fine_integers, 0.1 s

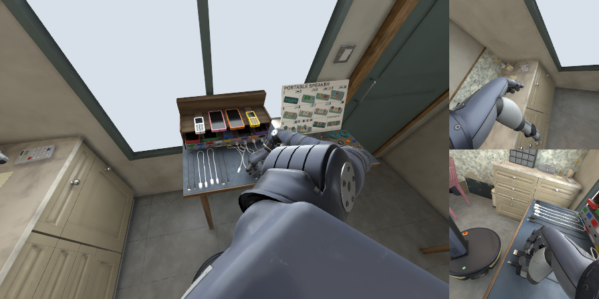R 218 -480 14, -28 32 -91, 69 72 4, 8, tips 17 31 107, 18 64 108, 6 44 74, -10 40 66, -21 39 59. L 608 60 454, 0 0 -100, -100 0 0, 96, tips 15 12 123, 21 -106 124, 4 -106 125, -13 -107 122, -28 -104 102. Base. Head -53 50. Camera 97 -62 690, 39 -51 -76, -79 -61 0
21825,-48019,1419,-10089,-25455,-2780,823,1728,3053,10678,1753,6393,10823,611,4358,7421,-960,3985,6625,-2118,3891,5928,60807,5974,45390,22215,-22209,-12,9600,1505,1197,12309,2111,-10564,12424,399,-10618,12530,-1255,-10692,12154,-2815,-10436,10223,0,0,0,-9172,8679

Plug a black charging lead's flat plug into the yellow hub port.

21780,-47446,502,-10349,-25364,-2835,868,1770,2978,10672,1750,6391,10809,608,4393,7411,-959,3986,6589,-2092,3893,5886,60805,5992,45392,22215,-22209,-6,9600,1504,1196,12309,2111,-10564,12424,399,-10617,12530,-1256,-10692,12154,-2816,-10435,10223,20,-1,-3,-9168,8679
